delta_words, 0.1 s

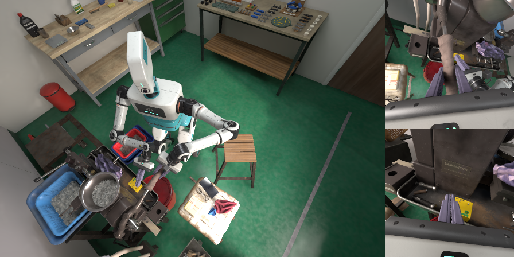R -444 1118 266, -34 53 -78, -91 1 41, 2. L -268 946 280, -61 76 -20, -76 -49 43, 30. Base. Camera 1175, -6 85 52, 100 7 0

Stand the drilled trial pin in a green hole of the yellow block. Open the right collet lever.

R right 1 down 1 away 2 tipnear 4 tipleft 2 close 1 L left 2 away 1 tipaway 0 close 30 B500500500
